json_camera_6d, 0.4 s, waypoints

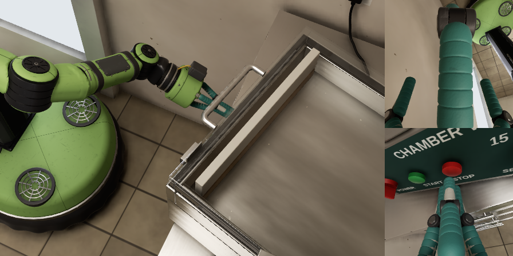R 82 -35 1451, 84 48 24, -36 84 -41, 2. L 28 -435 1306, 0 43 90, -42 82 -40, 102. Camera 1378, 1 -44 -90
{"right": {"position": [0.082, -0.035, 1.451], "rotation": [0.397, -0.255, -0.882, -0.363, 0.839, -0.406], "gripper": 0.002}, "left": {"position": [0.028, -0.435, 1.306], "rotation": [0.906, 0.383, -0.180, -0.423, 0.815, -0.396], "gripper": 0.102}}

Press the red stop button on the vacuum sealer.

{"right": {"position": [0.093, -0.023, 1.446], "rotation": [0.399, -0.255, -0.881, -0.364, 0.838, -0.407], "gripper": 0.000}, "left": {"position": [0.028, -0.436, 1.307], "rotation": [0.906, 0.382, -0.180, -0.423, 0.815, -0.396], "gripper": 0.102}}
